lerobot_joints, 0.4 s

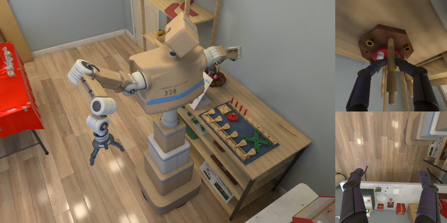R joints -7 132 1 103 -70 39 23, 287 -520 467, 0 0 -100, 0 100 0, 126, tips 0 -74 146, 0 74 147. L joints -27 72 -120 84 36 -36 135, -308 615 124, -31 38 -87, -77 -64 0, 12, tips 0 15 145, 0 -14 146. Torso joints 688. Base. Camera 959 -619 1417, -59 37 -72, 52 86 2
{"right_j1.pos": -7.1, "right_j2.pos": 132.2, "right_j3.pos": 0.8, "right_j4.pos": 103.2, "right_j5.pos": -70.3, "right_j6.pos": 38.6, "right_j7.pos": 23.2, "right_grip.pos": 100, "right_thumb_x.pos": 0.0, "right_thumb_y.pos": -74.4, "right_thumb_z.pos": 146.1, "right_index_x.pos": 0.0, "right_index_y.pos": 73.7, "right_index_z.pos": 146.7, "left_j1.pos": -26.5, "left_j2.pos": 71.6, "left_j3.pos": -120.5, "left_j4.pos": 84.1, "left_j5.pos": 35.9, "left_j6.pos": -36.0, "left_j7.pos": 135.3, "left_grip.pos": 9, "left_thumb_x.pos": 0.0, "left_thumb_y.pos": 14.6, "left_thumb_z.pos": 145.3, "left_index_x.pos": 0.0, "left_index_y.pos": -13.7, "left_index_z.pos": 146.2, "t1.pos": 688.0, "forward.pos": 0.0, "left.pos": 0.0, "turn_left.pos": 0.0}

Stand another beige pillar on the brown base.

{"right_j1.pos": -7.1, "right_j2.pos": 132.2, "right_j3.pos": 0.8, "right_j4.pos": 103.2, "right_j5.pos": -70.3, "right_j6.pos": 38.6, "right_j7.pos": 23.2, "right_grip.pos": 100, "right_thumb_x.pos": 0.0, "right_thumb_y.pos": -74.4, "right_thumb_z.pos": 146.1, "right_index_x.pos": 0.0, "right_index_y.pos": 73.6, "right_index_z.pos": 146.8, "left_j1.pos": -26.2, "left_j2.pos": 70.4, "left_j3.pos": -119.7, "left_j4.pos": 82.4, "left_j5.pos": 34.1, "left_j6.pos": -35.7, "left_j7.pos": 136.4, "left_grip.pos": 0, "left_thumb_x.pos": 0.0, "left_thumb_y.pos": -1.0, "left_thumb_z.pos": 138.6, "left_index_x.pos": 0.0, "left_index_y.pos": 9.0, "left_index_z.pos": 135.4, "t1.pos": 688.0, "forward.pos": 0.2, "left.pos": 0.0, "turn_left.pos": 0.0}
